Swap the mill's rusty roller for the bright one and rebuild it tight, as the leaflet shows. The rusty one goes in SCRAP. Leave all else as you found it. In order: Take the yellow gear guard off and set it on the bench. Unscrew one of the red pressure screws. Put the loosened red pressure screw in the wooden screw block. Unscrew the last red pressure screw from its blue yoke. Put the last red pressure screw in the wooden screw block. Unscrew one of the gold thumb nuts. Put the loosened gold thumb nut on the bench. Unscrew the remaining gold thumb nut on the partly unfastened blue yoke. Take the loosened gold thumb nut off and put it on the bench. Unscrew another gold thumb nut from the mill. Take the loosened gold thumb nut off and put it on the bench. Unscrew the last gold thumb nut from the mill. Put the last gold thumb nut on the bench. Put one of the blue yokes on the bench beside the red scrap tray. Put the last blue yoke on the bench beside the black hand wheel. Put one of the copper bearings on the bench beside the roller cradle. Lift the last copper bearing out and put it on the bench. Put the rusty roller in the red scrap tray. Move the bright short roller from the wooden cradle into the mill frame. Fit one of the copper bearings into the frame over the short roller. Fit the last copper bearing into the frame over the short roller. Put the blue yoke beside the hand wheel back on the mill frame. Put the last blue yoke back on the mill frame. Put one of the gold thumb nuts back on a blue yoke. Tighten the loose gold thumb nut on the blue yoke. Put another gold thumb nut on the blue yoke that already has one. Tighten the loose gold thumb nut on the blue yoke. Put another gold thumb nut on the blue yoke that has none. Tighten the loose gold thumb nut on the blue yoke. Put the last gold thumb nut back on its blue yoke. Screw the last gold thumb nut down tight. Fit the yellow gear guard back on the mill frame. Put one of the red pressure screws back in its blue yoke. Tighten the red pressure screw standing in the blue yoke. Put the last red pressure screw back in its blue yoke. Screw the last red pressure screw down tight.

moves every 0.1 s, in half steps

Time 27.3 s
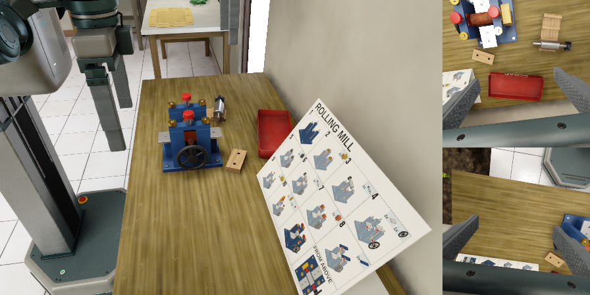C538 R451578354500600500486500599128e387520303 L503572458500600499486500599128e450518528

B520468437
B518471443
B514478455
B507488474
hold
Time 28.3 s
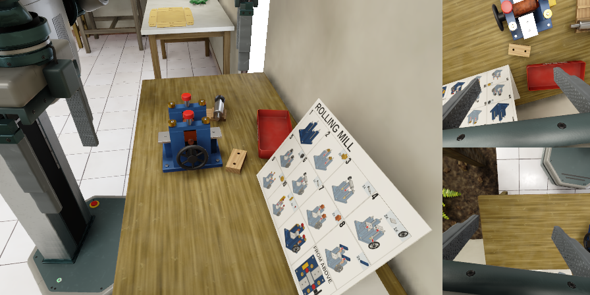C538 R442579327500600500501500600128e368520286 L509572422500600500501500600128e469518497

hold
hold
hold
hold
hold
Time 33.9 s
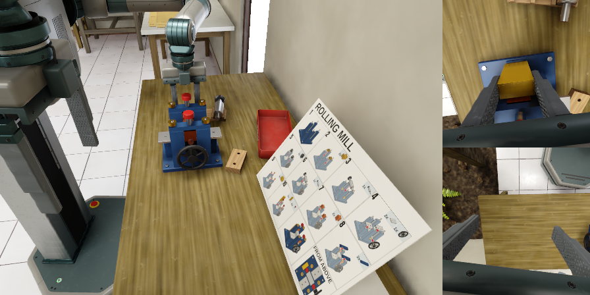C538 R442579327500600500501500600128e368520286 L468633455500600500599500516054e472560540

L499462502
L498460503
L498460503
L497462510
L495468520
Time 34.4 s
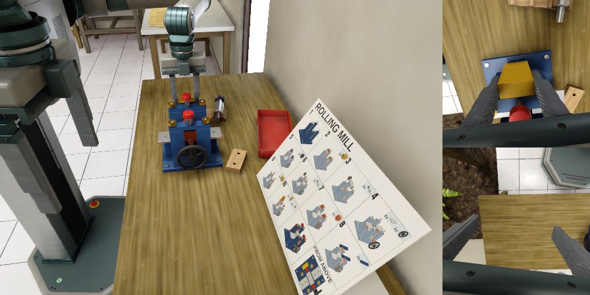C538 R442579327500600500501500600128e368520286 L468626455500600500599500516054e472555540

L492478537
L491490552
L487502571
L484514592e462506591
L484530597
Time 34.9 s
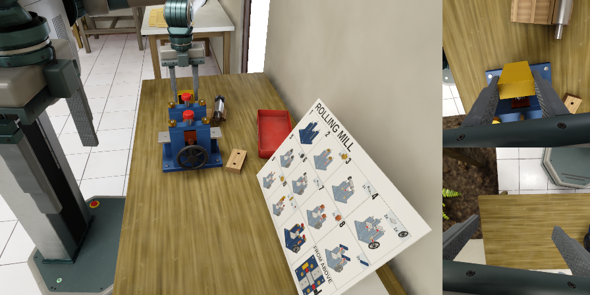C538 R442579327500600500501500600128e368520286 L466624464500600500599500516054e467554551

L483550585
L488560558
L494554531
L497542512
L498534503
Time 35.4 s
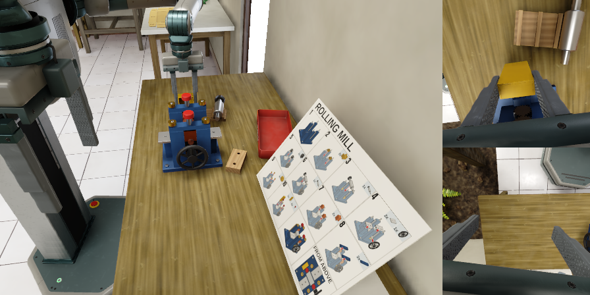C538 R442579327500600500501500600128e368521286 L464634478499600500599501516054e461560562

L496524502
L496514502
hold
L499500502
hold
hold
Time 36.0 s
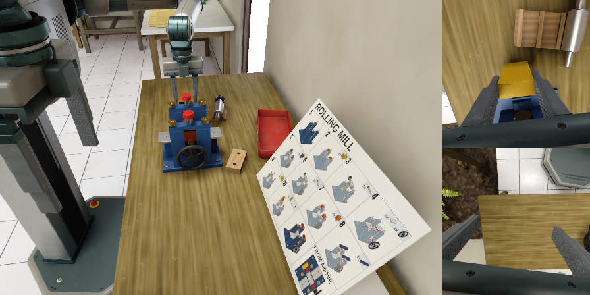C538 R442579327500600500501500600128e368520286 L464638478500600500599500516054e461563562

hold
L499500502498500499514
hold
hold
hold
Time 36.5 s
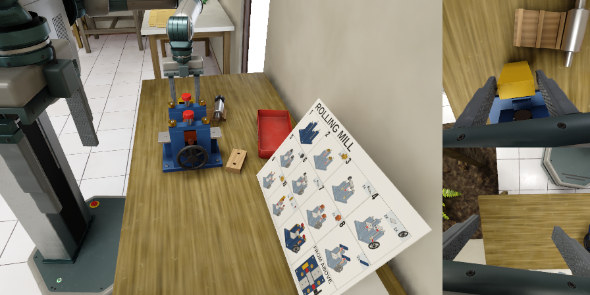C538 R442579327500600500501500600128e368520286 L464638478500600500599500516068e461563563

L497494501
L497478501
L499454502500502500500
L499422502500506500500
L499396497500518500500
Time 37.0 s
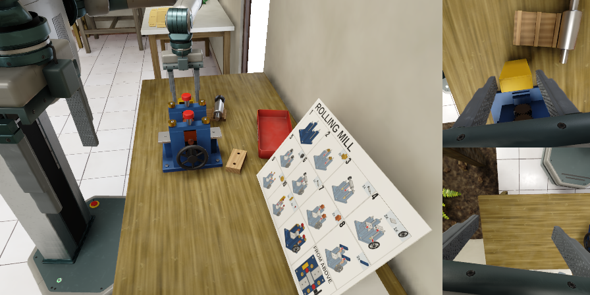C538 R442579327500600500501500600128e368520286 L464630478500600499599500514068e461559563

L499384486500550500500
L502386473500584500500e514422467
L503406463500614500500e518438460
L505426459500628500500
L504448456500636500500
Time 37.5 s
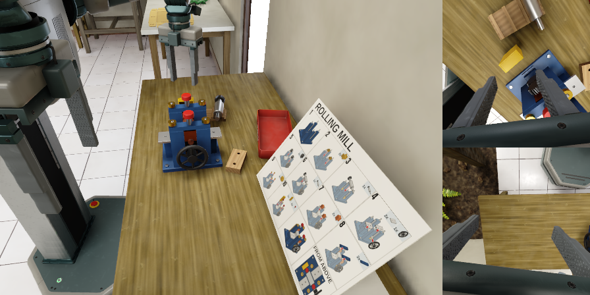C538 R442579327500600500501500600128e368520286 L465610471500600500587500451068e464546557

L506460457500638500500
L504470456500640500500
L505478455500638500473
L504484456500640500500e522506450
L504488456498640499500e519506451
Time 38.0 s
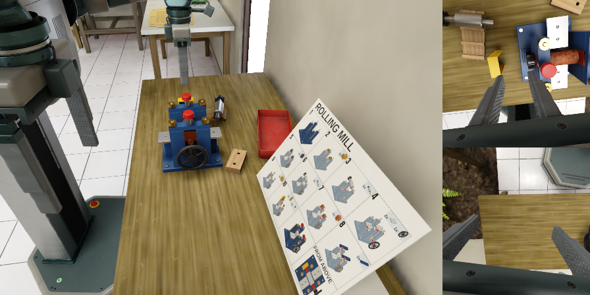C538 R442579327500600500501500600128e368520286 L467605462499600501507501400041e469545547

L504492456498640499500
L504496456498638499500
L505500455498638499500
L507504456498640499500
L506512457500638500500
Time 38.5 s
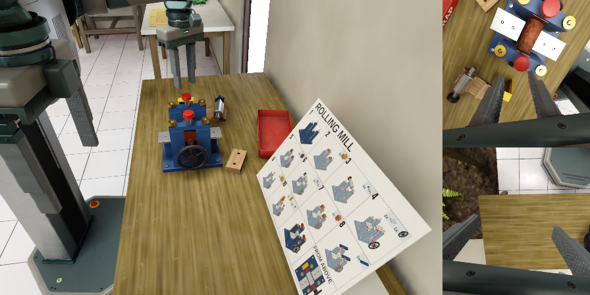C538 R442579327500600500501500600128e368520286 L468605453500600500427500431041e472548537

L504520461500628500500e512520459
L503532471500592500500e509522468
L500540484498554499500e504528484
L499542495
L497540501
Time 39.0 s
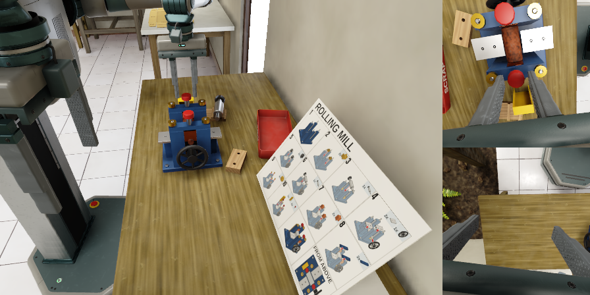C538 R442579327500600500501500600128e368520286 L469612447500600500401500486041e474553532

L498528503
hold
L497504501
hold
hold
hold
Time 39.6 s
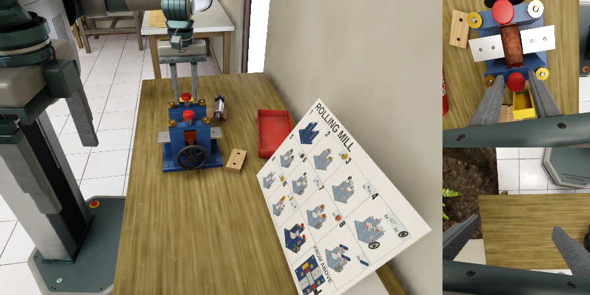C538 R442579327500600500501500600128e368520286 L469615447500600500401500486041e474556532

L498498503500500500477
hold
hold
hold
L496498502500490500500
L496498502500468500500
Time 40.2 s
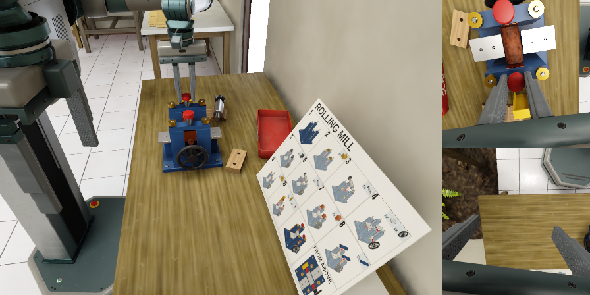C538 R442579327500600500501500600128e368520286 L469615447500600500401500486028e474556532

L496498502500436500500
L496498502500402500500
L496498502500378500500
L496498502500364500500
L496498502500360500500
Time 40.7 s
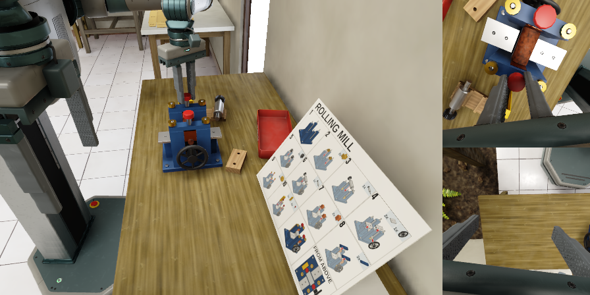C538 R442579327500600500501500600128e368520286 L469615447500600500429500429028e474556532

L496498502500360500500e502494497
L496498502500360500500
L496498502500360500500
L496498502500358500500
L496498502500358500500e500490496
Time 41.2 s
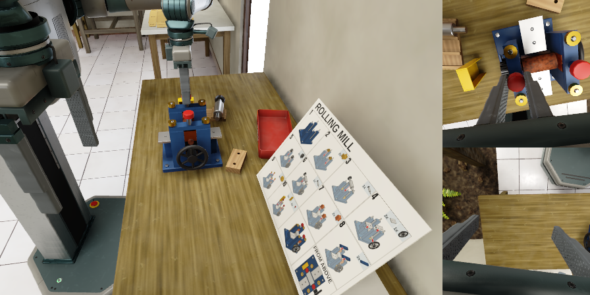C538 R442579327500600500501500600128e368520286 L469615447500600500519500402028e474555532

L496498502500360500500
L496498502500360500500
L496498502500360500500
L496498502500360500500
L496498502500360500500
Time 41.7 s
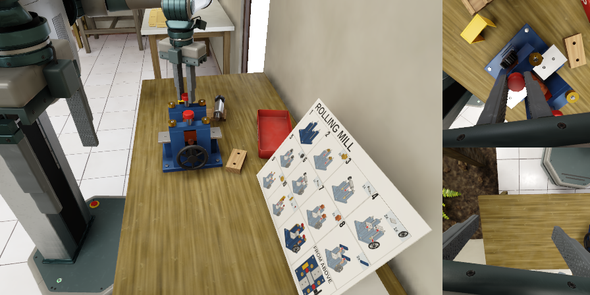C538 R442579327500600500501500600128e368520286 L469615447500600500592500462028e474553532

L496498502500360500500e500490500
L496498502500360500500
L496498502500360500500
L496498502500360500500
L496498502500360500500
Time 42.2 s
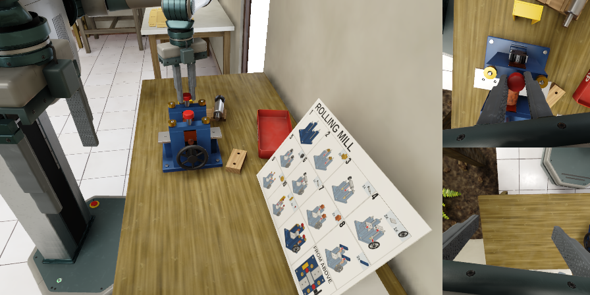C538 R442579327500600500501500600128e368520286 L469615447500600500588500547028e474552532

L496498502500360500500
L496498502500360500500
L496498502500360500506e500490500
L496498502500360500500
L496498502500360500500
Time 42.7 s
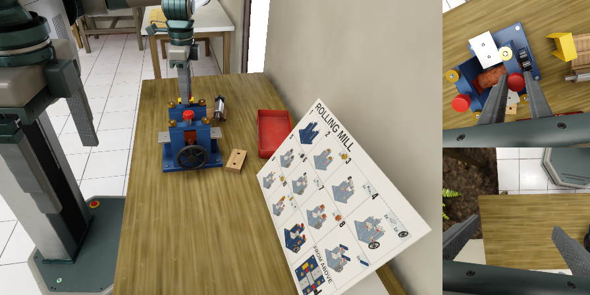C538 R442579327500600500501500600128e368520286 L469615447500600500500500600029e474550532

L496498502500360500500
L496498502500360500500
L496498502500360500500e499486497
L496498502500382500500
L496498502500424500500
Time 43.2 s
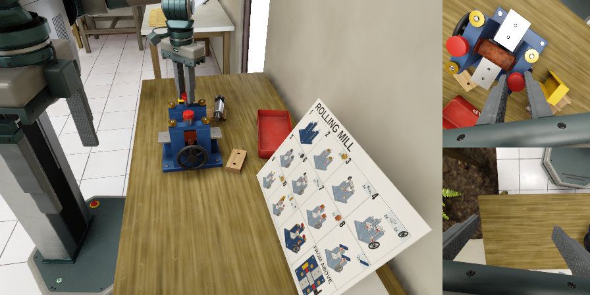C538 R442579327500600500501500600128e368520286 L469615447500600500418500557029e474548532

hold
hold
hold
hold
L496498502500546500510
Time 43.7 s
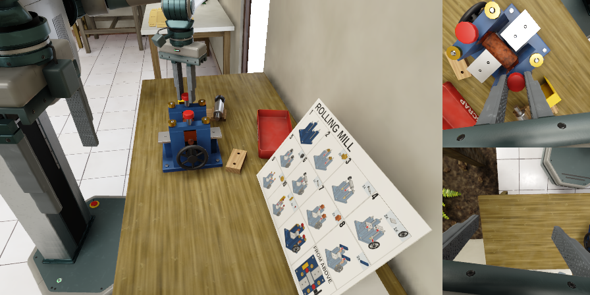C538 R442579327500600500501500600128e368520286 L469615447500600500410500543029e473547532

L496498502500592500509
L499498502500630500500
L499498502500642500500
L499498502500644500500
L499498502500646500500
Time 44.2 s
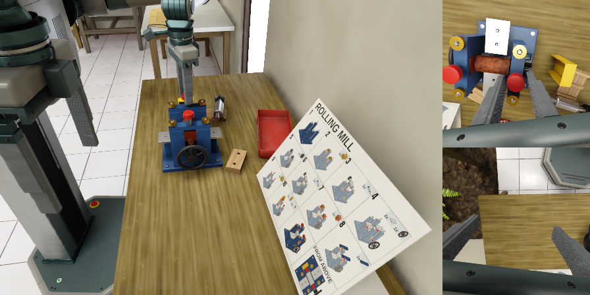C538 R442579327500600500501500600128e368520286 L469615447500600500458500591038e474550532

L499498502500646500500e501508498
L499498502500646500500
L497498501500646500500
L496500502500646500500
L496500502500646500500
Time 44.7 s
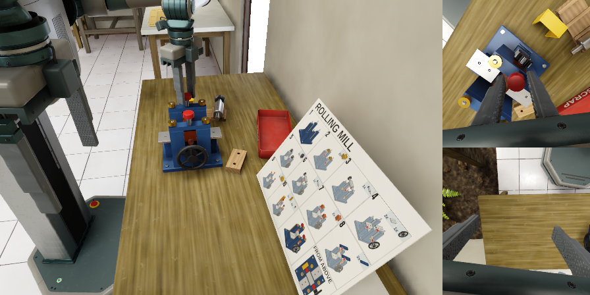C538 R442579327500600500501500600128e368520286 L469615447500600500564500577038e474552532

L498500503500646500500e500504496
L499498502498646499500
L499498502498646499500
L499496502498644499500
L498498503500644500500
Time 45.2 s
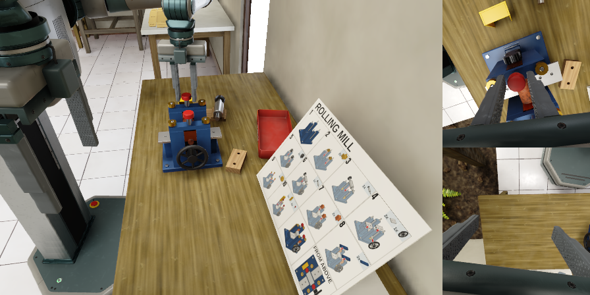C538 R442579327500600500501500600128e368521286 L469615447500600500599500484038e474553532

L499498502500646500500e501502494
L497498501501646498500
L497498501500646500500
L496500502500646500500
L498500503500646500500
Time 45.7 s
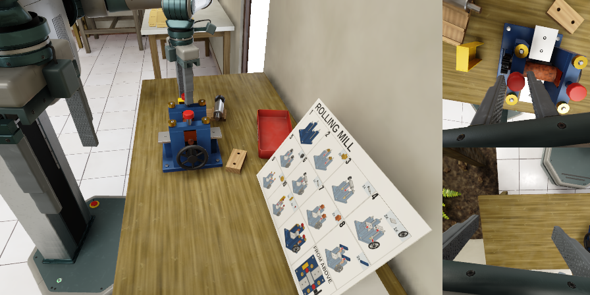C538 R442579327500600500501500600128e368520286 L469614447499600500547501412038e474554532

L498500503498646499500
L499498502498646499500
L499498502498646499500e500502500
L497498501500646500500
L497498501500640500500
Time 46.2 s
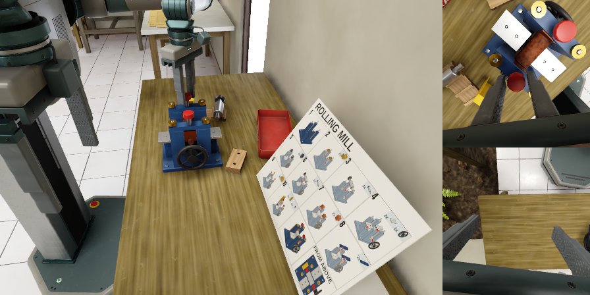C538 R442579327500600500501500600128e368520286 L469615447500600500448500414038e474555532

L497498501500616500500
L499498502500584500500
L498498503500548500500
L498498503500524500500
hold
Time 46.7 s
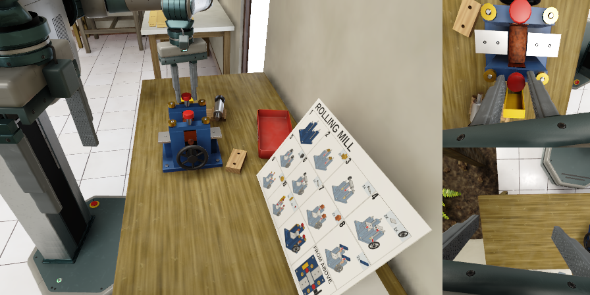C538 R442579327500600500501500600128e368520286 L469615447500600500406500466038e474556531

L496498502500502500487
hold
hold
hold
L497498501500492500500
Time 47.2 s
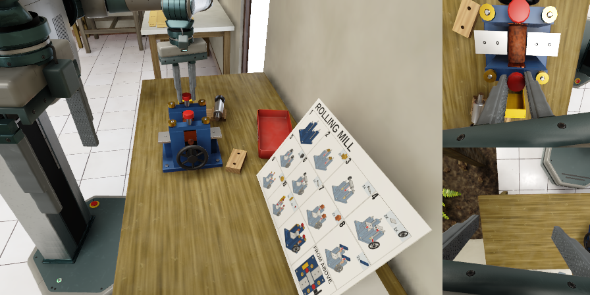C538 R442579327500600500501500600128e368520286 L469615447500600500406500467029e474556532

L497498501500454500495
L497498501500408500500
L497498501500372500500
L497498501500358500500
L497498501500354500500e501494503
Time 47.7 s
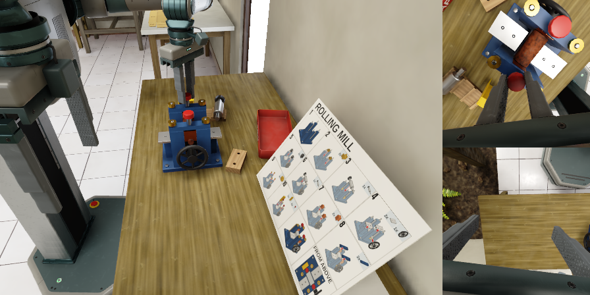C538 R442579327500600500501500600128e368520286 L469615447500600500441500420029e474556531

L497498501500352500500
L498498503500352500500
L498498503500352500500
L498498503500352500500
L498498503500352500500e499490497
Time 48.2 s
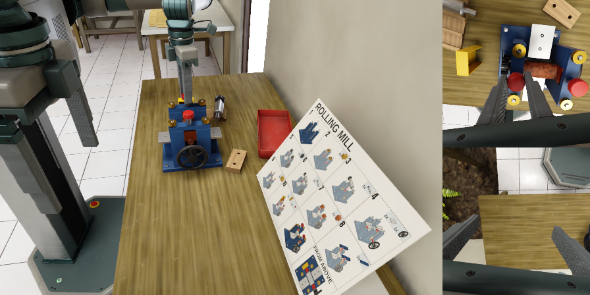C538 R442579327500600500501500600128e368520286 L469614447499600500549500413029e474555532

L498498503500352500500
L498498503500352500500
L496498502500352500500
L496498502500352500500
L496498502500352500500
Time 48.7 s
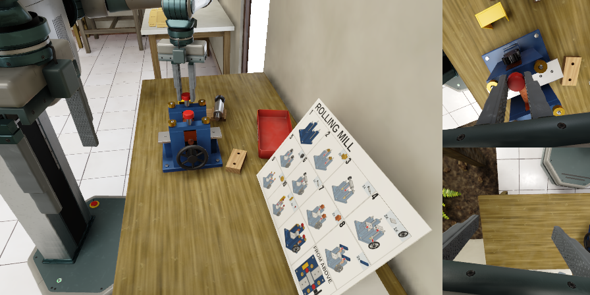C538 R442579327500600500501500600128e368520286 L469614447500600499600500498029e474553532

L496498502500352500500
L496498502500352500500e500486496
L496498502500352500500
L496498502500352500500
L496498502500352500500
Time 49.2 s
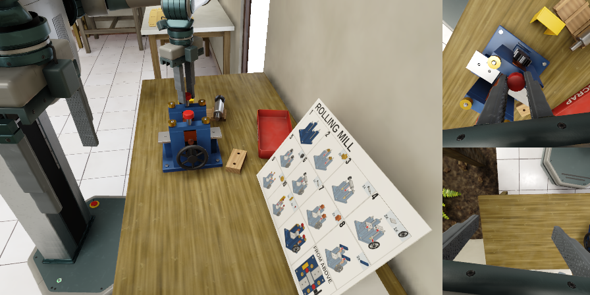C538 R442579327500600500501500600128e368520286 L469614447500600500552500586029e474551532

L496498502500352500500
L496498502500352500500
L496498502499352502500
L496498502499352502500e499488497
L496498502499352502500
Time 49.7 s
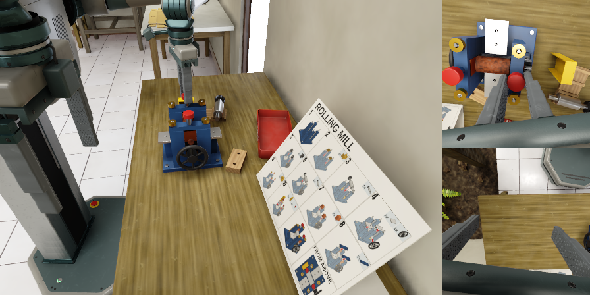C538 R442579327500600500501500600128e368520286 L469614447500600500461500592029e474549532

L496498502500360500500
L496498502500398500500
L496498502500442500500
hold
hold
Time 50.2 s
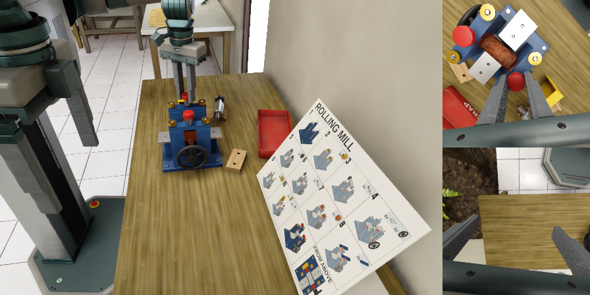C538 R442579327500600500501500600128e368520286 L469614447500600500413500549029e473547532

hold
hold
L497498501500548500510
L497498501500594500509
L497498501500630500500
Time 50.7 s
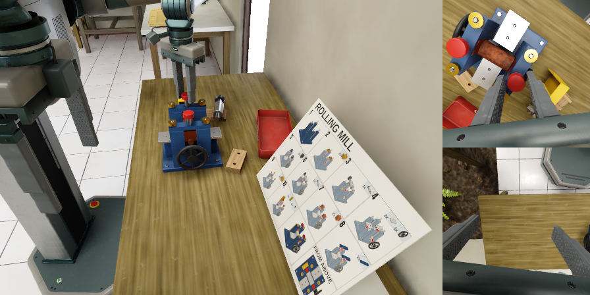C538 R442579327500600500501500600128e368520286 L469614447500600500430500572038e474548532

L498500503500642500500
L498500503500644500500e500508496
L499498502500646500500
L499498502500646500500
L497498501500646500500
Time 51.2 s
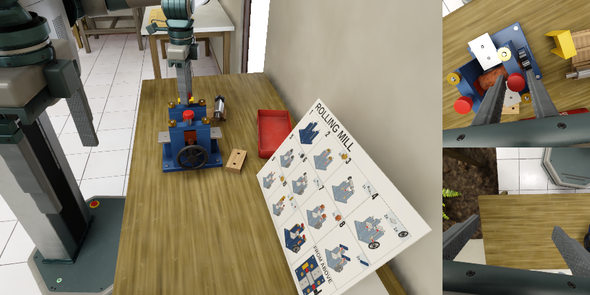C538 R442579327500600500501500600128e368521286 L469614447500600500515500599038e474550532

L497498501500646500500
L498498503500646500500
L498498503500646500500e501508498
L498500503500644500500
L497498501500644500500
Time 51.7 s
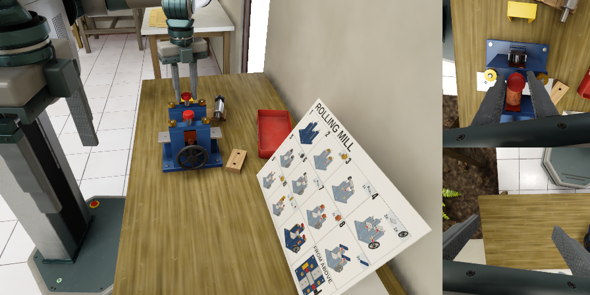C538 R442579327500600500501500600128e368520286 L469614448500600500592500539038e474552532

L497500501500646500500
L499498502498646499500
L499498502498646499500e500506500
L498498503498646499500
L498498503500646500500
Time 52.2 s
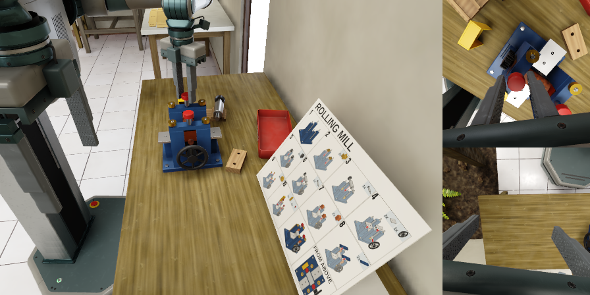C538 R442579327500600500501500600128e368520286 L469614447500600500581500441038e474554532

L498500503500646500500
L499498502500646500500
L497498501498646499500
L497498501498646499500
L497498501498644499500e501500498
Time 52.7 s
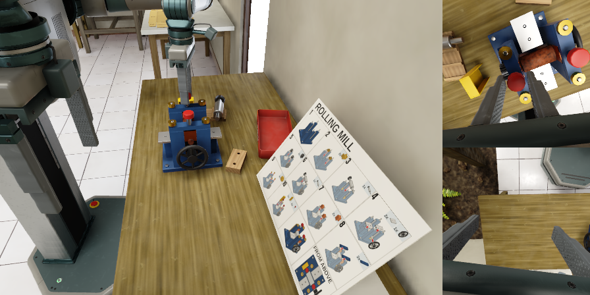C538 R442579327500600500501500600128e368520286 L469614447499600500491500400038e474555532

L498498503500644500500
L499498502500646500500
L499498502500642500500
L497498501498616499500
L496498502500584500500
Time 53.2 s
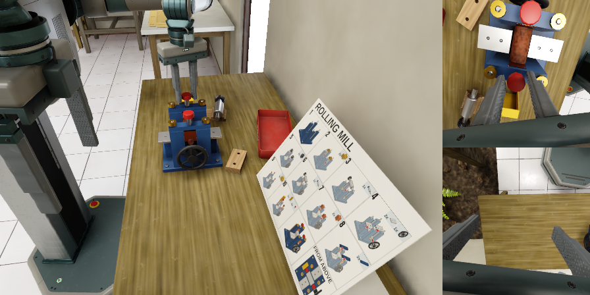C538 R442579327500600500501500600128e368520286 L469614447500600500409500459038e474556532

L496500502500548500500
L498500503500524500500
hold
L499498502500502500481
hold
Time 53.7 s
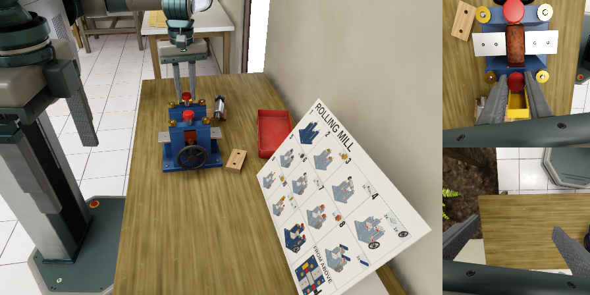C538 R442579327500600500501500600128e368520286 L469614447500600500404500473029e474556532

hold
hold
L497498501500492500500
L497498501500454500500
L497498501500408500500
L497498501500372500500
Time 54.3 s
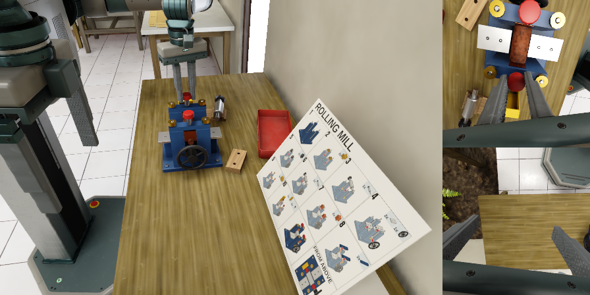C538 R442579327500600500501500600128e368520286 L469614447500600500411500454028e474556531

L497498501500358500500e501492498
L497498501500354500500
L496498502500352500500
L498498503500352500500
L498498503500352500500
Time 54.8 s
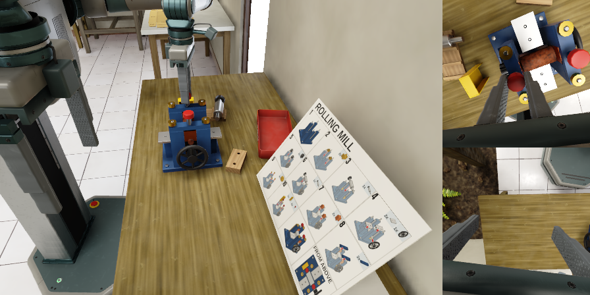C538 R442579327500600500501500600128e368520286 L469614447499600500503500400028e474555532

L498498503500352500500
L499498502500352500500e500490500
L499498502500352500500
L498498503500352500500
L498498503500352500500
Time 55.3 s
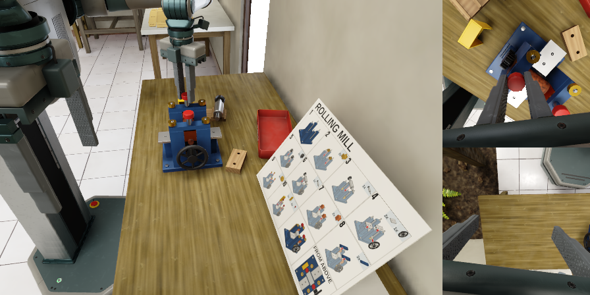C538 R442579327500600500501500600128e368520286 L469614447500600499582500443028e474553532

L498498503502352501500
L496498502502352501500
L496498502500352500500e500488496
L496498502500352500500
L496498502500352500500
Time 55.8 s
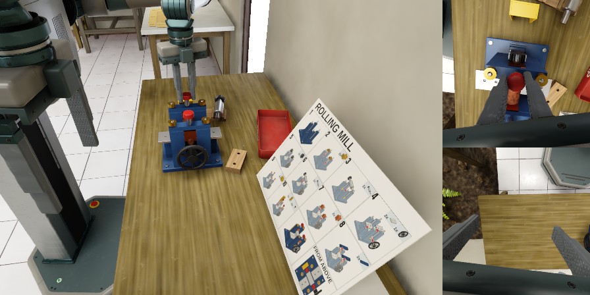C538 R442579327500600500501500600128e368520286 L469614447500600500586500552028e474552532

L496498502500352500500
L496498502499352502500
L496496502499352502500e499488497
L496496502499352502500
L496494502500352500500
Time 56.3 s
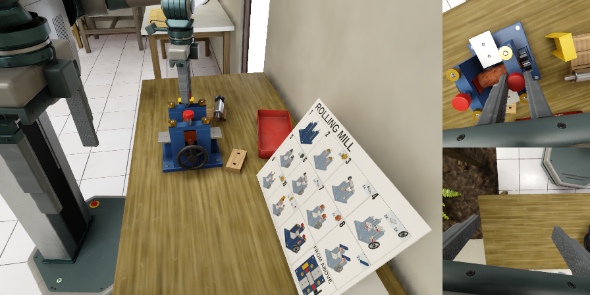C538 R442579327500600500501500600128e368520286 L469614447500600500498500600028e474550532

L496494502500352500500
L496492502500352500500
L496492502500358500500
L496492502500398500500
L496492502500442500500
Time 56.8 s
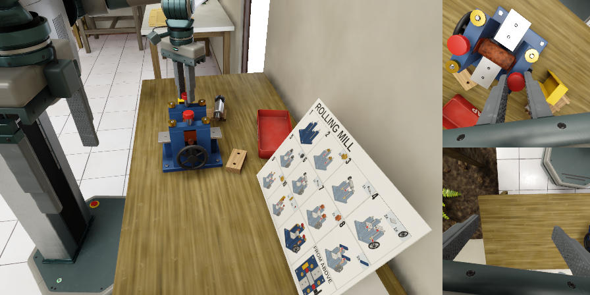C538 R442579327500600500501500600128e368520286 L469614447500600500422500562028e474548532

hold
hold
hold
hold
L497494501500546500510
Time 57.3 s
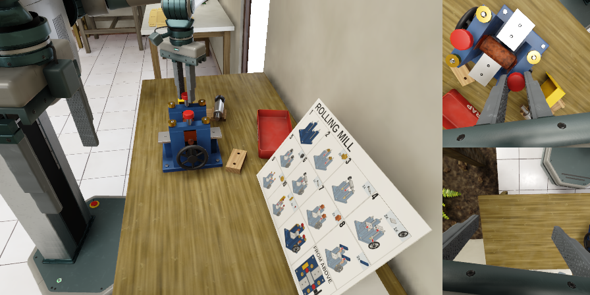C538 R442579327500600500501500600128e368520286 L469614447500600500416500555029e474548532

L497496501500592500500e501502498
L496500502500630500500
L498504503500642500500
L498504503500644500500
L499500502500646500500
